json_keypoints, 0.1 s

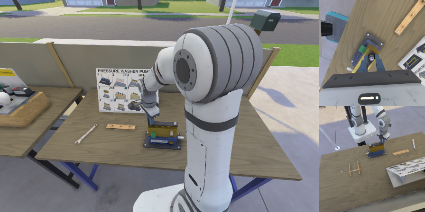R 462 100 180, 0 0 -100, 92 40 0, 20. Base. Camera 6 135 703, 73 -13 -67, -18 -98 0
{"arm": {"points": [461.9, 100.1, 300.4, 443.2, 91.9, 180.4, 480.2, 107.9, 180.3]}, "base": [0.0, 0.0, 0.000]}

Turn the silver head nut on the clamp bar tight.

{"arm": {"points": [461.6, 99.2, 300.3, 449.7, 82.7, 180.3, 473.4, 115.3, 180.2]}, "base": [0.1, 0.0, 0.000]}
